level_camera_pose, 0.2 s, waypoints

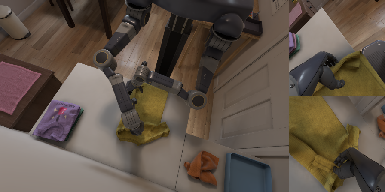R -21 793 160, -50 87 4, 87 50 -6, 1, tips 16 41 123, 21 56 125, 4 56 124, -12 52 122, -27 55 110. L 4 793 394, 35 93 -10, 89 -37 -26, 60, tips 15 -10 125, 21 -84 125, 4 -84 126, -13 -84 122, -27 -87 110. Base. Camera 1615, 7 91 41, 100 -7 0
R495698290450587504587550494001t500500500i500500500m500500500r500500500l500500500 L501698349535593490589463474060t500500500i500500500m500500500r500500500l500500500 B500500500

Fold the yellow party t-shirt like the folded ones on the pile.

R496698290450587504586550494000t500506498i500497498m500499500l500501500 L507698348535593490589463474060i500501500
